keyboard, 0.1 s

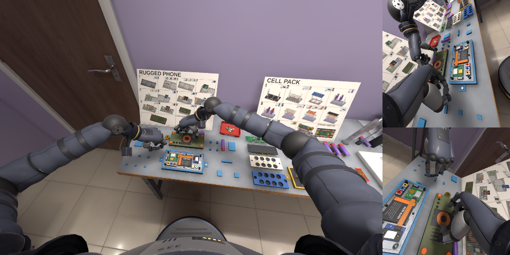R -24 548 404, -3 99 -15, -95 2 30, 33, tips 16 14 109, 15 80 110, 6 43 75, -10 40 66, -21 39 59. L -154 536 324, 0 100 0, -92 0 -39, 0, tips 17 -40 106, 19 -51 107, 6 -43 68, -10 -41 60, -21 -40 55. Base. Head 0 50. Camera 1379, 0 76 65, 100 0 0

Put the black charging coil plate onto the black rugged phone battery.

R> f5 w2 q2 x1
